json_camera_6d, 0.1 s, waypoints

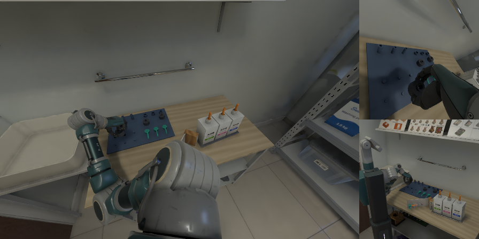R -340 68 675, 1 71 71, 47 -63 62, 37, tips 15 20 124, 24 72 126, 6 72 125, -10 42 56, -22 42 51. Base. Head -84 45. Camera 647, 0 -71 -71
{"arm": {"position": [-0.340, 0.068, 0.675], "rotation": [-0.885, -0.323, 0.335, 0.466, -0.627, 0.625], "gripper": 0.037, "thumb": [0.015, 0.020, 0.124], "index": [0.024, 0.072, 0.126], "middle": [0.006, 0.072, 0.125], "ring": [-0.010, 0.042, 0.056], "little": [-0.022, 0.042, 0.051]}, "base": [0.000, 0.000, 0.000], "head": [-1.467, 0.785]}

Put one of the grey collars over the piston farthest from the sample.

{"arm": {"position": [-0.340, 0.047, 0.654], "rotation": [-0.886, -0.323, 0.333, 0.464, -0.627, 0.626], "gripper": 0.023, "thumb": [0.016, 0.038, 0.121], "index": [0.023, 0.062, 0.124], "middle": [0.006, 0.063, 0.123], "ring": [-0.010, 0.042, 0.056], "little": [-0.021, 0.041, 0.052]}, "base": [0.000, 0.000, 0.000], "head": [-1.462, 0.786]}
